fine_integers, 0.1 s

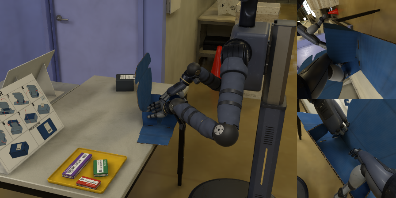R 369 2 807, -1 -1 -100, 85 52 -1, 96, tips 16 -27 116, 21 117 115, 4 119 116, -12 116 114, -29 114 95. L 448 169 815, 88 3 -48, 4 99 13, 0, tips 14 -41 124, 19 -54 125, 5 -51 126, -13 -48 121, -28 -49 110. Base. Camera -48 1661 1572, 30 -87 -39, -95 -32 1
36858,217,80714,-15381,-27341,187,9600,1607,-2676,11582,2119,11745,11543,367,11852,11597,-1245,11603,11365,-2934,11418,9509,44779,16907,81515,1188,20661,1083,0,1417,-4061,12401,1873,-5367,12536,499,-5090,12560,-1279,-4789,12120,-2763,-4922,10954,0,0,0

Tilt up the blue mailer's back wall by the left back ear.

37274,411,82806,-13164,-28412,31,9600,1407,-3976,10082,2119,12945,10643,367,13052,10797,-1245,12803,10665,-3006,12246,8628,44841,17077,80451,1202,20906,1103,0,1776,-6879,11052,1993,-3682,11796,504,-4213,12087,-1201,-4556,11996,-2755,-4918,10954,-7,1,-2
